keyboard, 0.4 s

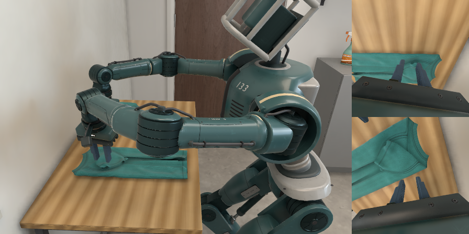R -257 520 899, -3 100 -7, -97 -1 26, 30. L -225 522 734, 2 99 14, -97 -1 26, 30. Base. Camera 1373, 1 46 89, 100 -1 0

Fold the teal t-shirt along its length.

R> a21 f11 s4 k3 q8 L> a37 f11 w12 i2 q8 l1
